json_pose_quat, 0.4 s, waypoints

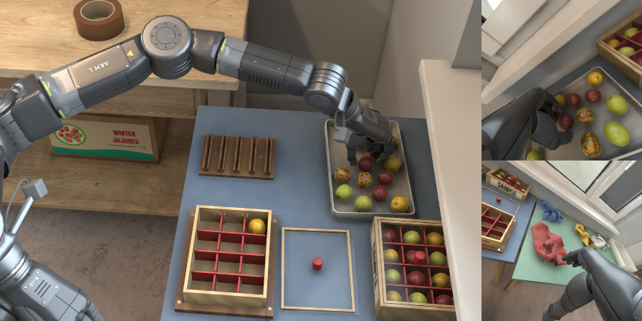R 429 -75 187, 0 0 -100, 100 -9 0, 96, tips 15 -12 123, 21 106 124, 4 106 125, -13 107 122, -28 104 102. L 729 524 34, 0 0 -100, -91 -41 0, 22, tips 15 -21 125, 15 -73 126, 6 -43 74, -10 -40 66, -22 -39 59. Camera 801 -382 1034, -24 61 -76, 93 36 0
{"right": {"position": [0.429, -0.075, 0.187], "rotation": [0.001, -0.738, -0.675, 0.001], "gripper": 0.096, "thumb": [0.015, -0.012, 0.123], "index": [0.021, 0.106, 0.124], "middle": [0.004, 0.106, 0.125], "ring": [-0.013, 0.107, 0.122], "little": [-0.028, 0.104, 0.102]}, "left": {"position": [0.729, 0.524, 0.034], "rotation": [0.001, 0.839, -0.545, 0.000], "gripper": 0.022, "thumb": [0.015, -0.021, 0.125], "index": [0.015, -0.073, 0.126], "middle": [0.006, -0.043, 0.074], "ring": [-0.010, -0.040, 0.066], "little": [-0.022, -0.039, 0.059]}}

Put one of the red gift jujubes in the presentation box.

{"left": {"position": [0.730, 0.525, 0.034], "gripper": 0.015, "thumb": [0.015, -0.027, 0.125], "index": [0.015, -0.067, 0.126], "little": [-0.022, -0.039, 0.060]}}
